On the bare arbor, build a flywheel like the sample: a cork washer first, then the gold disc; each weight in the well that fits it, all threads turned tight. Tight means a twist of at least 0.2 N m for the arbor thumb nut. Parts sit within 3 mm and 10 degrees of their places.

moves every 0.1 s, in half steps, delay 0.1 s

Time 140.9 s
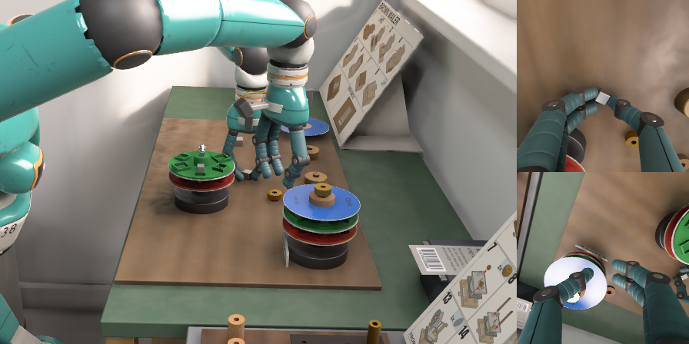C526 R513609477501600500447501585026t500478646i512521647m488521646e463542422 L500637536500600499600500494011t500514646i512485647m488486647e455567594

Lt500494497i500505498m500504498
L500492500t500495498i500506498
L500476500t500496499m500502500
L498460499500504500500
L492450494500512500500
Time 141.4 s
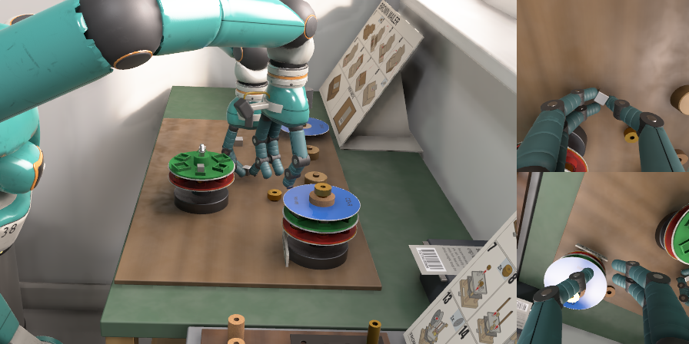C526 R513609477501600500447501585026t500478646i512521647m488521646e463542422 L500633536500600499600500492008t500512645i512485647m488489645e454566595

L480444487501528502500e495476497
L467444478502548501500e495474497
L456446471502562501500e497478497
L452446470501568502500e498480494
L451452468501570502500e502482491
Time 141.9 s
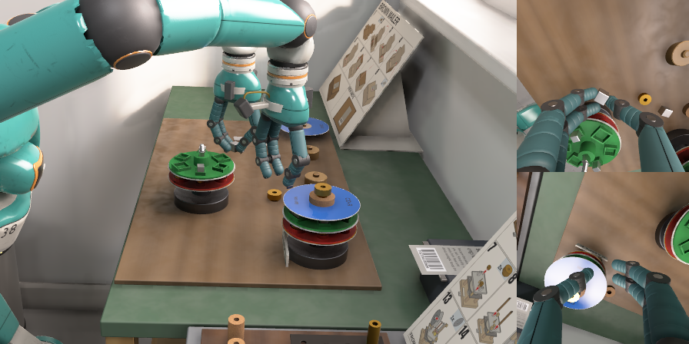C526 R513609477501600500447501585026t500478646i512521647m488521646e463542422 L491618530499600500587501450007t500512645i512485647m488489645e453560594

L451460468502572501500e505486490
L449466467502574501500e509488487
L446474465503574503500e511488487
L446484465502574501500e512490484
L449494467502572501500e514492484
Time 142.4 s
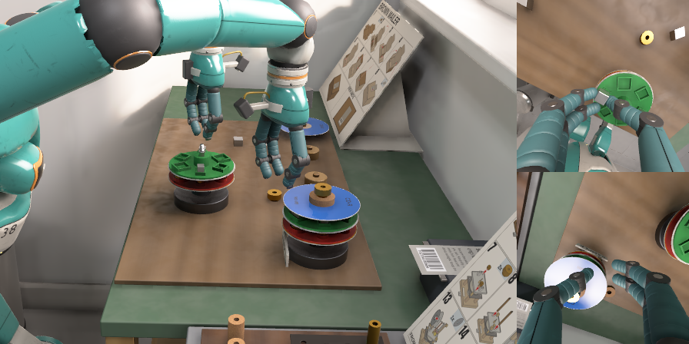C526 R513609477501600500447501585026t500478646i512521647m488521646e463542422 L478610522499600503542503409007t500512645i512485647m488489645e455557591

L456506471501562502500
L467518478501548502500
L477524486500532500500
L490524495500516500500
L498520499
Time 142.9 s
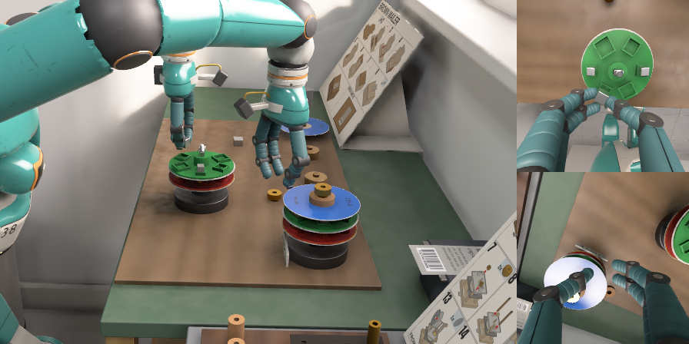C526 R513609477501600500447501585026t500478646i512521647m488521646e463542422 L469613516501600504497504400007t500512645i512485647m488489645e458557587

hold
hold
hold
L499502496499496498500
L498506494499494496500
